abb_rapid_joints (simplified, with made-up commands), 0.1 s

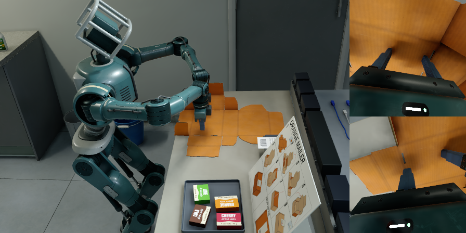R joints 100 25 -104 96 -80 75 -109, 457 -55 46, 0 9 -100, 3 100 9, 0. L joints 92 31 -99 101 90 -82 68, 448 100 15, 1 0 -100, 3 100 0, 80. Torso joints 342. Base. Camera 596 -1465 1001, -15 83 -53, 99 13 -9
T_ROB_R: MoveAbsJ [100.1,25.0,-103.9,96.2,-80.0,75.0,-109.4], v10, fine, tool0;
T_ROB_R: g_MoveTo 0.0;
T_ROB_L: MoveAbsJ [92.0,31.0,-98.9,100.9,89.8,-81.7,68.1], v10, fine, tool0;
T_ROB_L: g_MoveTo 80.2;
Set_torso [342.5];
Set_base [0.0,0.0,0.0];

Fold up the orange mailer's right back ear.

T_ROB_R: MoveAbsJ [99.8,25.8,-105.8,87.7,-79.2,76.4,-118.9], v400, fine, tool0;
T_ROB_R: g_MoveTo 0.7;
T_ROB_L: MoveAbsJ [90.8,31.1,-99.6,100.5,89.1,-80.4,67.7], v80, fine, tool0;
T_ROB_L: g_MoveTo 80.1;
Set_torso [341.5];
